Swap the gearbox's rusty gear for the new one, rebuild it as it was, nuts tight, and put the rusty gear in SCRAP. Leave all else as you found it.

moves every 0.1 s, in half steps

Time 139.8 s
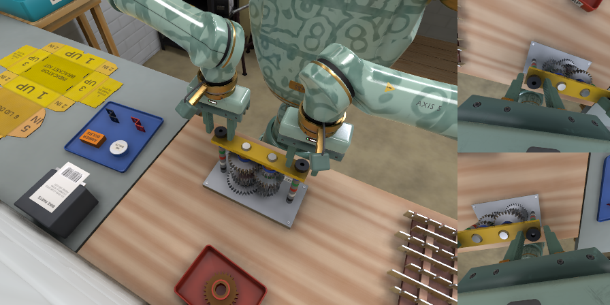C554 R493613344498600499405498532040e442548394 L535615322500600500405500532041e605564304

R502498501502386499500 L501498502500386500500
R501498502502388499500 L501498502500388500500e497470497
R500498500500388500500 L500498500500388500500
R500500500500388500500 L501500502500388500500
R500500500500386500500 L501498502500386500500
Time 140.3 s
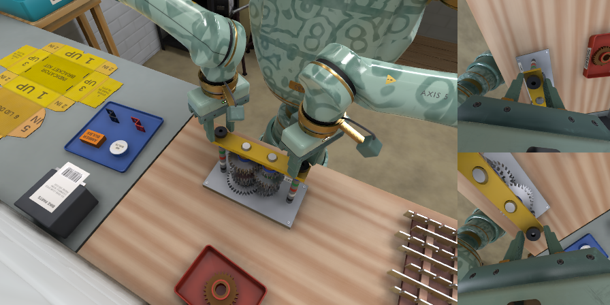C554 R493613344497600498423497436040e444542393 L535615322500600499423499436041e605556303

R501498502502386499500 L501498502500386500500
R501498502500388500500 L501498502500388500500e496474501
R500498500500388500500 L500500500502388499500
R502498499502388499500 L500498500502388499500
R502500501502386499500 L501498502500386500500
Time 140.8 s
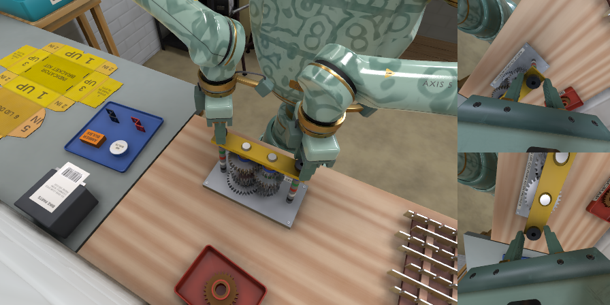C554 R493613344498600498514498401040e445537393 L534614322500600500514500401041e604548304

R500498500500388500500 L501498502500388500500
R501498502500386500500 L501498502500386500500
R501498502500388500500 L500498500500388500500
R501500502502388499500 L500498500500388500500
R500500500502388499500 L500498500500388500500
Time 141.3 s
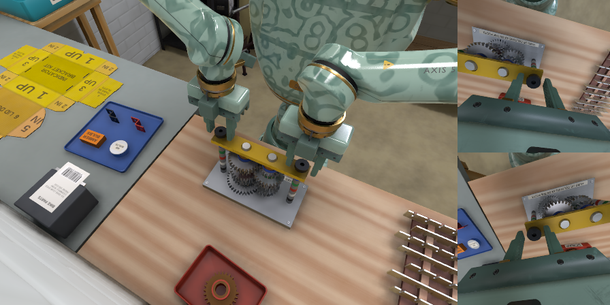C554 R493613344499600498592500460040e446533393 L535614322500600500592500460041e602539304

R500498500500386500500e504494499 L501498502500386500500e493474506
R502498501500394500500e506486498 L501500502500396500500
R501498502500432500500 L501500502500432500500
R500498500500474500500 L500496500500474500500
hold
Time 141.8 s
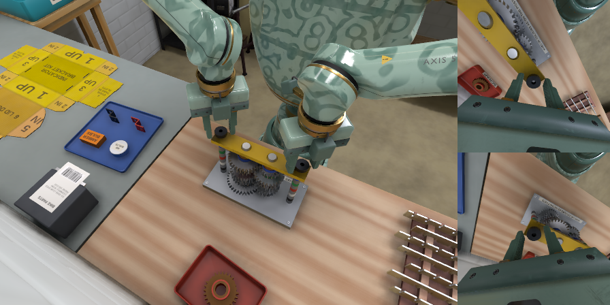C554 R493613344500600498598501520040e447530393 L535614322500600500598500520041e600534306

hold
R500498500500502500460 L500500500500500500460
hold
hold
R500498500
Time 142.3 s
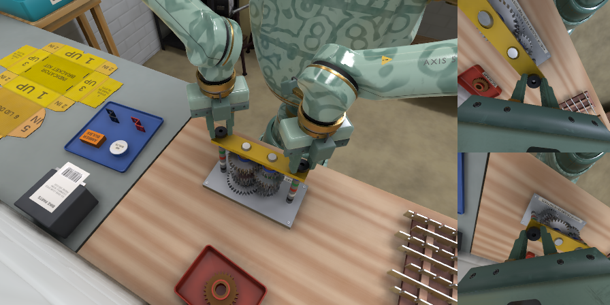C554 R494613344500600498598500519027e447530393 L534614322500600500598500520027e600534306

R500498500500508500500 L501500502500508500500
R500498500500546500500 L501500502500548500500
R500498500498588501500 L501500502500588500500
R500498500498610501500 L501500502500610500500
R500498500500616500500 L501500502500614500500
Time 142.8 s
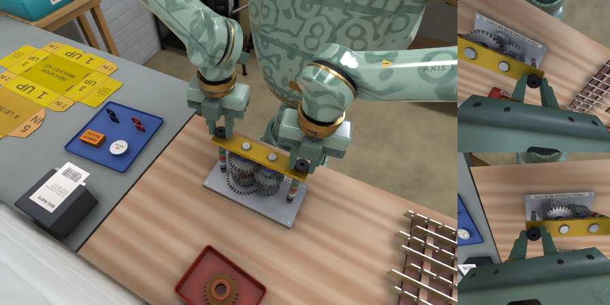C554 R494613344499600498591499458027e446532393 L534614322500600500591500458027e601538305

R500498500500616500500 L501500502500616500500
R500498500498614501500 L502500501500616500500
R498498501498614501500 L502500501500616500500
R498498501500614500500 L502500501500614500500
R498498501501614502500 L502500501502614499500
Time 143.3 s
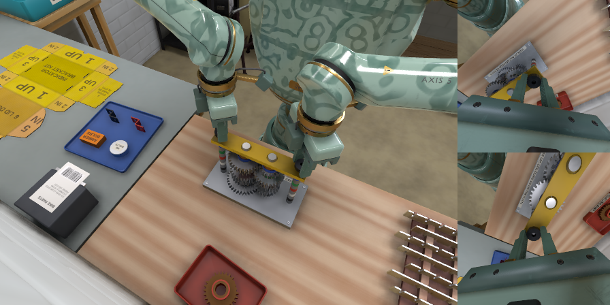C554 R494613344499600497511498401027e445536393 L534614322500600499511499401027e603546304

R498498501499616502500 L502500499502616499500e508540498
R498498501501616502500 L502500499502616499500
R498500501501616502500 L502500499502614499500
R499500502499616502500 L502500499502614499500
R499500502500616500500 L502500499502616499500
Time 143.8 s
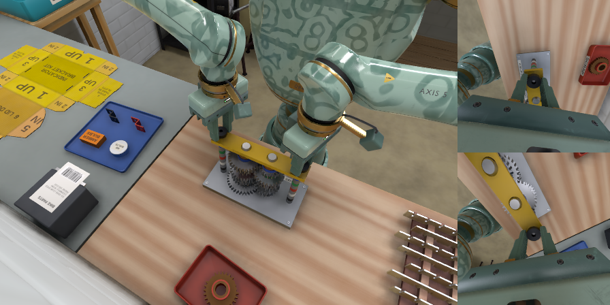C554 R494613344498600498420497440027e444541393 L534615323500600499420499440027e604555303

R499500502500614500500 L502500499500614500500
R499500502501616502500 L502500499500614500500
R499500502501614502500 L502500499499614498500
R499500502501616502500 L502500499499616498500e499536504
R501500502501614502500 L501500498500614500500
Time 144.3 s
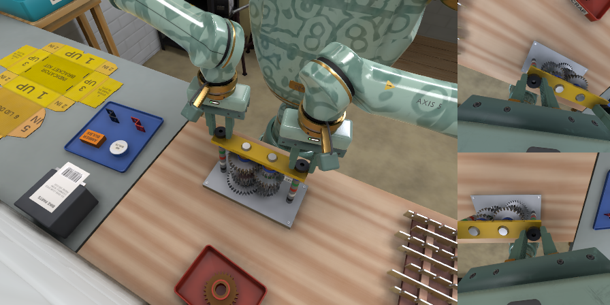C554 R494613344498600499408499538027e443547394 L534615323500600500408500538027e605563304

R501500502501616502500 L501500498499616498500
R501500502500616500500 L501500498499616498500
R501500502500614500500 L502500499500614500500
R501500502501614502500 L500500500500614500500e496536509
R501500502501614502500 L500500500500616500500
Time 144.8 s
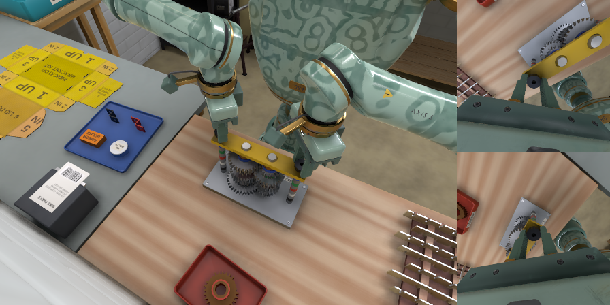C554 R493613344499600499486501599027e442554395 L534615323500600500486500599027e604572306

R501500502500614500500 L500500500500614500500
R501500502500614500500 L500500500500614500500
R500500500500614500500 L500500500500614500500e494538516
R500500500500608500500 L500500500500608500500
R500500500500570500500 L500500500500570500500
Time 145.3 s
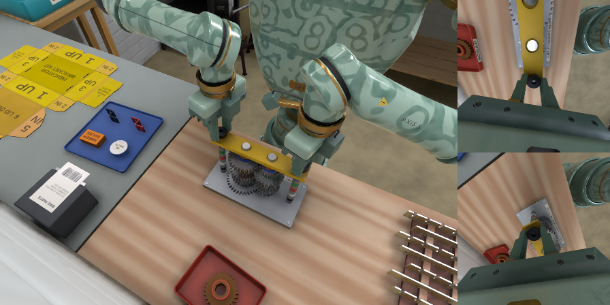C554 R493613344500600499575501567027e442562396 L534615322500600500575500566027e603581309

hold
L502500499500504500500
hold
R500498500500498500513 L502500499500498500514
R500498500500490500500 L500500500500488500500
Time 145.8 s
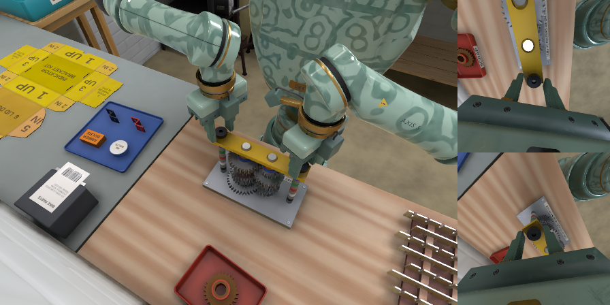C554 R493613344500600499577501564040e442563396 L535615322500600500577500563041e603582310

R501500502500474500500 L501500502500472500500
R501500502500438500500 L501500502500440500500
R501498502500406500500 L501498502500408500500
R502498499500390500500 L501498502500390500500e505470488
R502500499500388500500 L500498500500386500500
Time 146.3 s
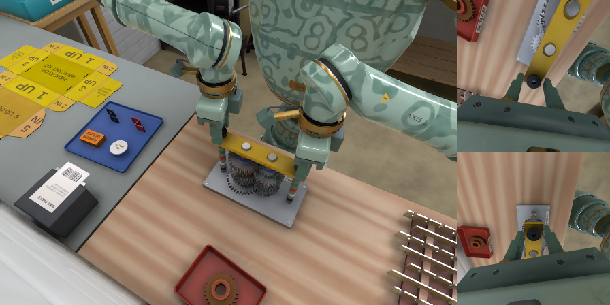C554 R494614344500600499518501598040e442558395 L534615322500600500518500598041e604576308

R501498502500388500500 L500498500500386500500
R501498502500386500500 L500498500498388501500
R501498502500388500500 L501498502498388501500e502470491
R500498500500388500500 L501498502500388500500
R500498500500388500500 L502500501500388500500
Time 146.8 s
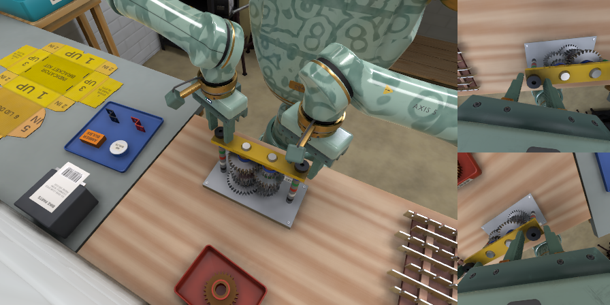C554 R493613344498600500425499567040e442550394 L534615322500600499425500567041e604568305

R500500500500388500500 L502500501500388500500
R501500502500388500500 L501498502500388500500
R501498502500388500500 L500498500500388500500e499472496
R500498500500388500500 L500498500500388500500
R500498500500386500500 L501498502500386500500
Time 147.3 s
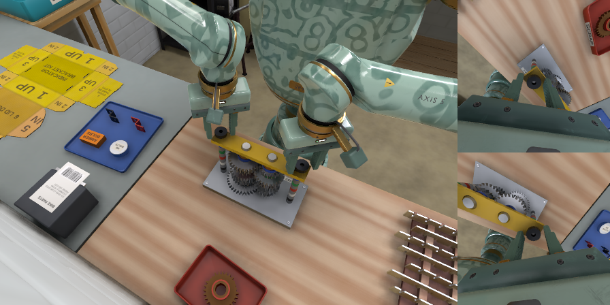C554 R493613344497600499404497472040e443544393 L535615322500600499404500472041e605559304

R500498500502388499500 L501498502500388500500
R501498502502388499500 L501500502500388500500
R500500500500388500500 L501500502500388500500
R501500502500386500500 L501498502500386500500e498476501
R500498500500386500500 L501498502500386500500
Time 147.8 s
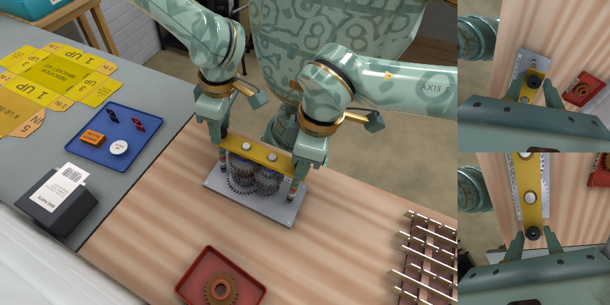C554 R493613344497600498474497403040e444538393 L534615323500600500474500404041e604551303

R502498501500388500500 L500498500500388500500
R502500499500388500500 L500500500500388500500
R500500500502388499500 L500498500500386500500
R500498500502388499500 L501498502500388500500
R501498502500386500500 L501498502500388500500
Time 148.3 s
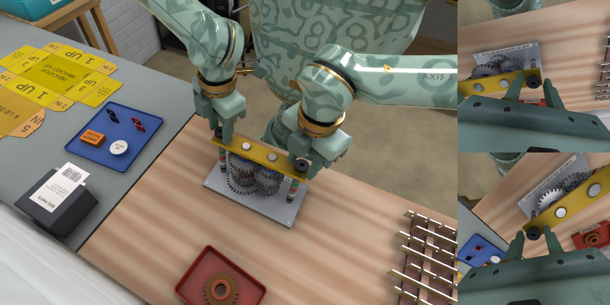C554 R493613344499600497568499427040e446534393 L535615323500600500568500427041e602543304

R501498502500386500500 L501498502500388500500
R501500502500386500500 L501498502500386500500
R500498500500388500500 L500500500500386500500
R501500502500396500500 L500500500500396500500
R500498500500432500500 L500498500500434500500
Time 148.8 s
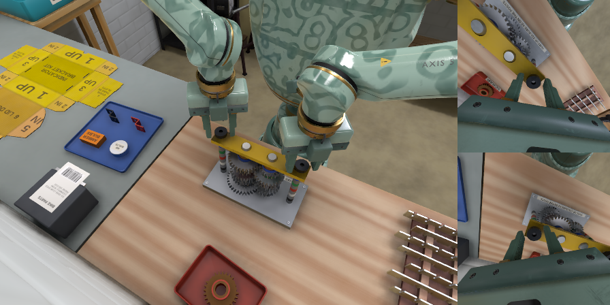C554 R493614344500600498599501515040e447531393 L535615322500600500599500514041e600534306

L501498502498474501500
hold
L501498502500500500500
R501500502 L500498500
hold
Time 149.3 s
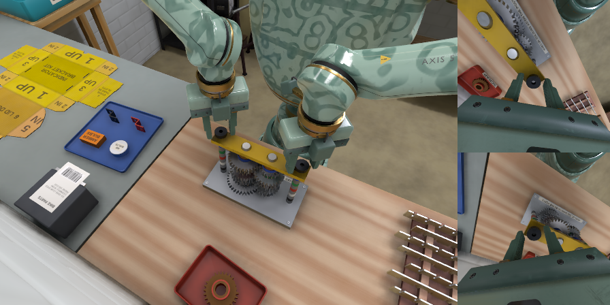C554 R493613344500600498598501519040e447530393 L534615323500600500598500520041e600533306

hold
hold
R500498500500500500460 L501500502500500500460
hold
R500500500
hold
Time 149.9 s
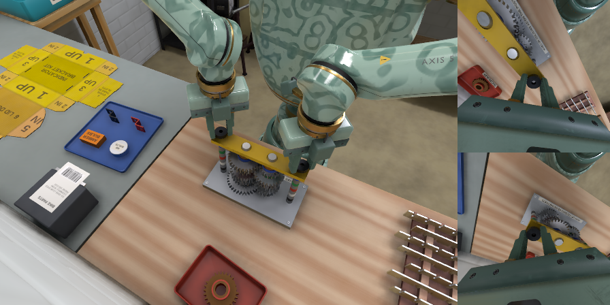C554 R494613344500600498598501519027e447530393 L534615323500600500598500519027e600533306

R500500500500524500500 L502500501500526500500
R500500500500568500500 L502500501500570500500
R500500500500602500500 L502500501500602500500e512540491
R500500500500614500500 L502500501500614500500
R500500500500616500500 L502500501500614500500
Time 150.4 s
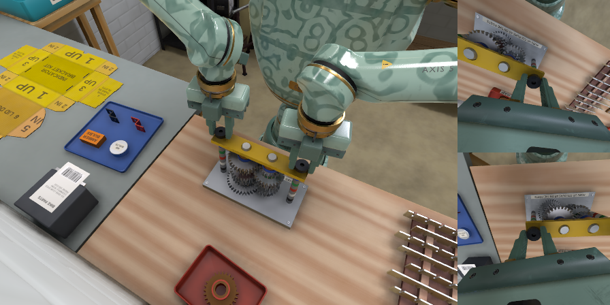C554 R494613344499600497591500459027e446533393 L534615323500600500591500459027e602540304

R498500501500618500500 L502500501500616500500
R498500501500616500500 L502500501502616499500
R498500501500616500500 L502500501502616499500
R498500501500616500500 L502500501500616500500
R498500501500616500500 L502500501502616499500
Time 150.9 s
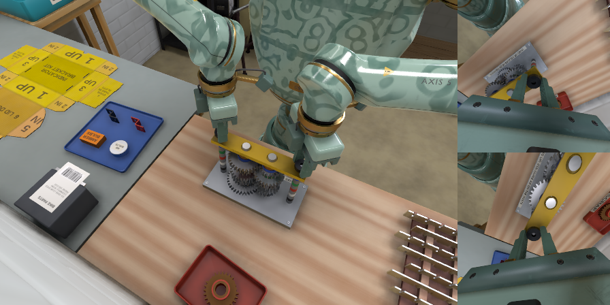C554 R494613344498600497511498401027e445537393 L534615322500600499511499401027e603548303

R498500501500614500500 L502500501502616499500
R498500501500616500500 L502500501502616499500
R498500501501616502500 L502500501502616499500
R499500502501616502500 L502500501502616499500
R499500502498616501500 L502500501502616499500
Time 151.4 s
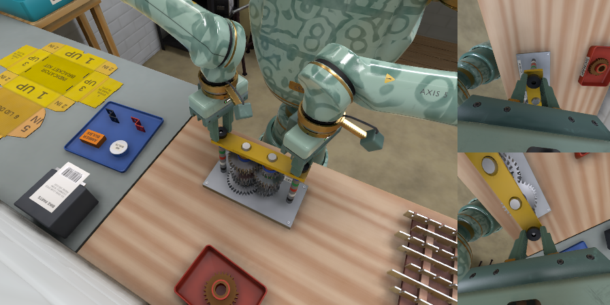C554 R494614344498600499420497440027e444541393 L534615322500600499420499440027e604555303

R499500502498616501500 L502500501500616500500
R499500502501616502500 L502500501499616498500e502540506
R499500502501616502500 L502500501499616498500
R499500502500616500500 L502500501500616500500
R501500502501614502500 L502500501499616498500
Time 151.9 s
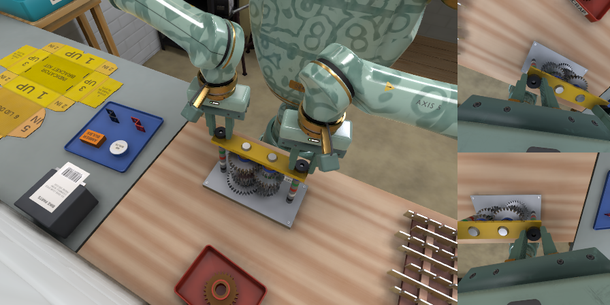C554 R493614344499600499408499538027e443547394 L534615322499600499408500538027e605565305

R501500502501616502500 L502500501499616498500
R501500502500614500500 L502500501499614498500
R501500502501616502500 L502500501499616498500
R501500502501614502500 L502500501499616498500
R501500502500616500500 L502500501500616500500e495538512
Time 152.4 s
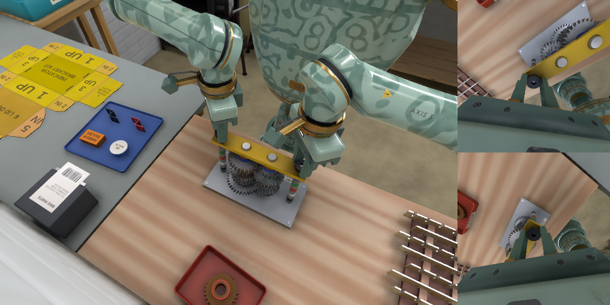C554 R493614344499600499486501599027e442555395 L534615323500600500486500599027e604572306

R501500502500616500500 L502500501500616500500
R501500502500614500500 L502500501500614500500
R500500500500614500500 L502500501500616500500
R500500500500590500500 L502500501500590500500e495532512
R500500500500546500500 L502500501500546500500
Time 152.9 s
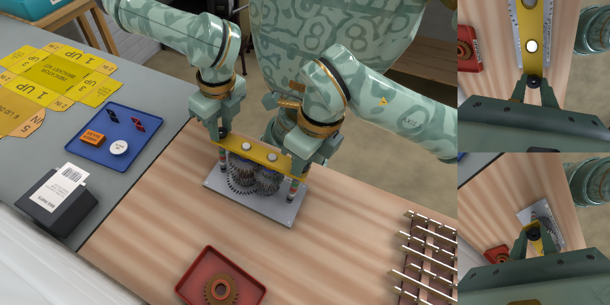C554 R493614344500600499574501567027e442562396 L534615323500600500574500567027e603581309

hold
hold
R500500500500488500513 L502500501500488500514
R500500500500472500500 L502500501500472500500
R500500500500438500500 L502500499500438500500
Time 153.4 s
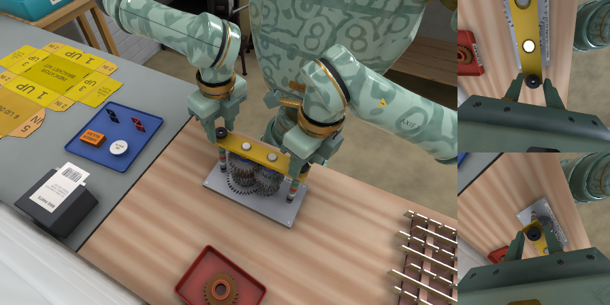C554 R493614344500600499573501569040e442562396 L535615323500600500573500569041e603581309

R502498501500406500500 L500498500500406500500
R502498501500388500500 L500498500500388500500
R501498502500386500500 L500498500498386501500e504470491
R501498502500386500500 L502500501500386500500
R500498500500388500500 L501500502500388500500
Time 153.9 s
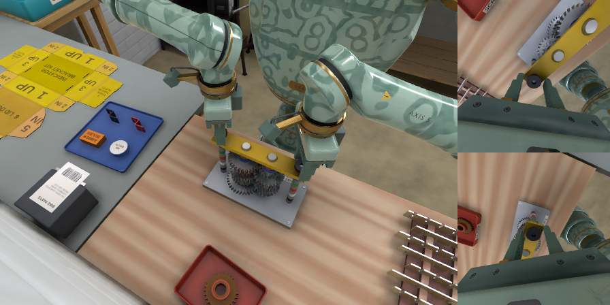C554 R493614344499600500487500599040e442555395 L535615323500600500487500599041e604573307

R500500500500388500500 L500498500500388500500
R500498500500388500500 L500498500500388500500
R501498502500388500500 L501498502500388500500
R501498502500388500500 L501498502500388500500e500472494
R501500502500386500500 L500498500500388500500
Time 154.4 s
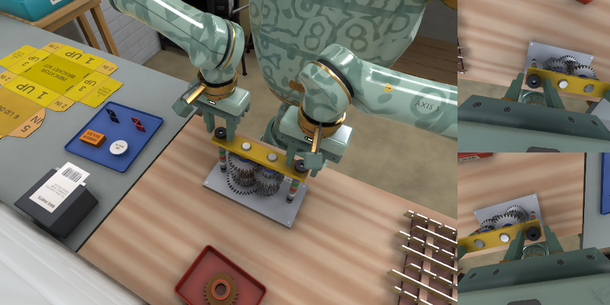C554 R493614344498600499409498542040e443548394 L535615323500600499409500542041e605564304

R500500500500386500500 L500500500500386500500
R500498500500388500500 L500498500500386500500
R500498500500388500500 L501498502500386500500
R501498502500386500500 L501498502500388500500e498474499
R502498501502386499500 L501498502500388500500
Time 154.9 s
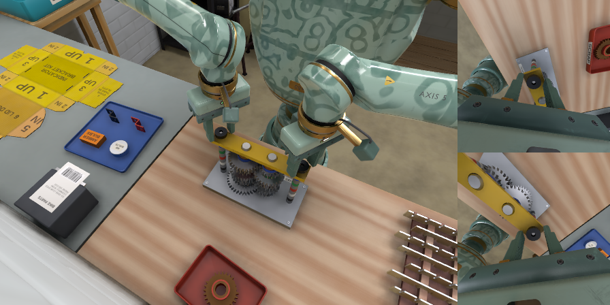C554 R493614344497600498417497444040e444542393 L534615322500600499417500444041e604556303

R500498500500388500500 L501500502500388500500
R500500500500388500500 L500500500500386500500
R501500502500388500500 L500498500500386500500
R502500501502386499500 L500498500500388500500
R502498499500386500500 L502498501500388500500
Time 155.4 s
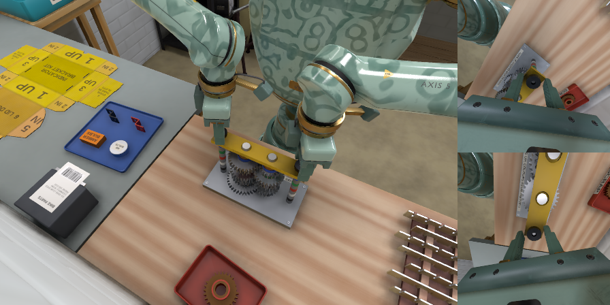C554 R493614344498600497504497400040e445537393 L534615322500600499504499400041e603548303

R500498500500388500500 L502498501500386500500
R501498502500388500500 L501498502500388500500e497474503
R501500502500386500500 L499500502500388500500
R501500502500388500500 L500500500500388500500
R501500502500388500500 L500500500500386500500
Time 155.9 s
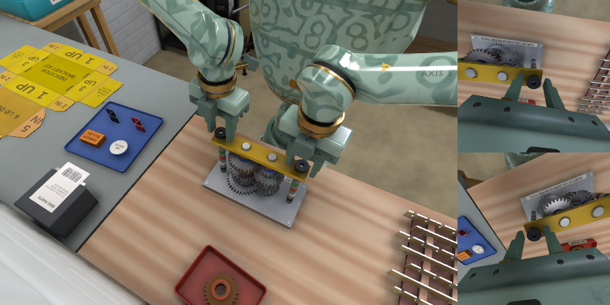C554 R494614344499600497587499451040e446533393 L535615323500600500587499450041e602540304

R500498500500386500500 L500498500500386500500
R501498502501396502500 L501498502500396500500
R502498499501432502500 L501498502501432502500
hold
L502500499500496500500
